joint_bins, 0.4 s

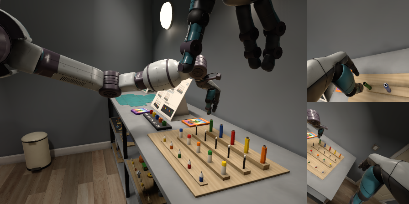R joints 43 108 -3 130 88 -61 43, 546 -408 406, 0 0 -100, 100 0 0, 119, tips 21 -14 152, 30 130 154, 6 130 155. L joints 88 20 -55 74 23 -89 65, 942 115 143, 1 1 -100, -89 -45 -1, 15, tips 21 -33 153, 23 -83 155, 9 -54 93. Torso joints 461. Base. Camera 323 -657 415, 36 90 -23, 93 -37 -2

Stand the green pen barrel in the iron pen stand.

128 128 128 128 128 128 128 255 128 128 128 128 128 128 128 128 128 127 128 128 128 128 129 128 34 128 128 128 128 128 128 128 128 128 128 128 128 128
